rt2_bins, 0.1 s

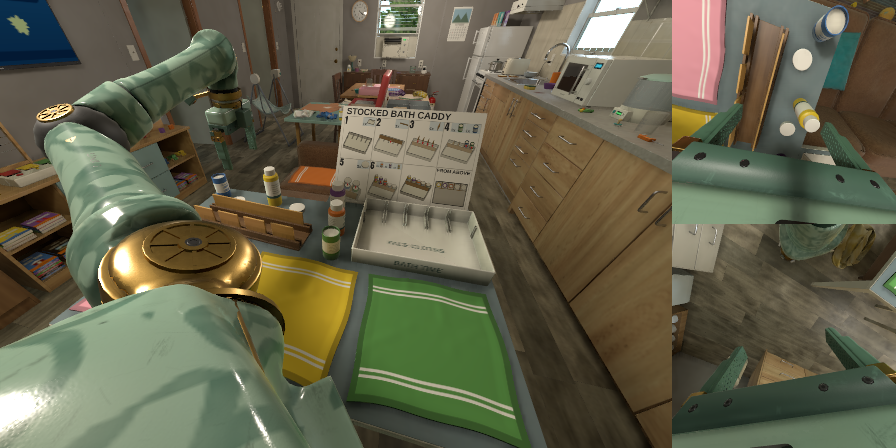R 400 -286 239, 0 0 -100, 0 100 0, 110. L 204 728 194, 1 8 -100, 68 73 7, 110. Base. Head 62 38. Camera 141 77 433, 37 70 -61, 88 -47 0

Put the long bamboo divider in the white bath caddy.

0 128 128 128 128 128 128 0 123 131 123 127 132 124 0 128 128 128 128 128
